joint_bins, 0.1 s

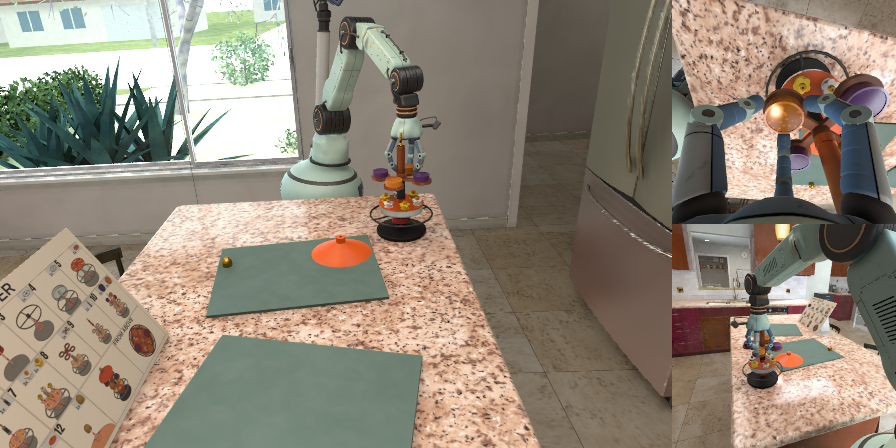R joints 66 24 88 6 65 41, 224 -477 1107, 1 0 -100, -34 -94 0, 52, tips 0 -34 146, 29 17 146, -30 17 146. Torso joints 302. Base. Camera 71 -1911 1590, -5 91 -42, 100 2 -6

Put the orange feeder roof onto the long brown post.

128 128 127 128 129 128 97 128 128 128 128 128 128 128 128 128 128 128 128 128
